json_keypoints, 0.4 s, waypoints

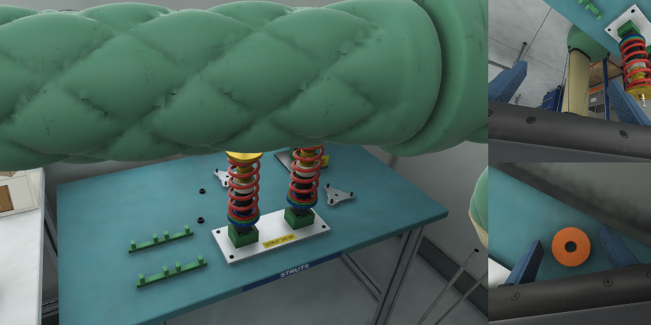R 1020 1 17, 35 36 -87, 71 -71 0, 76. L 546 640 385, -44 -25 -86, 50 -87 0, 110. Camera -136 605 744, 79 -27 -55, -31 -95 2
{"right": {"points": [978.1, -41.9, 121.3, 986.1, 34.7, 17.5, 1054.5, -33.2, 17.4]}, "left": {"points": [598.4, 670.2, 488.4, 578.5, 583.7, 384.7, 513.4, 696.1, 384.8]}}

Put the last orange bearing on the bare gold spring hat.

{"right": {"points": [978.4, -40.8, 121.3, 1007.7, 14.3, 17.2, 1032.9, -10.7, 17.1]}, "left": {"points": [598.7, 670.6, 487.9, 578.9, 584.1, 384.3, 513.7, 696.6, 384.3]}}
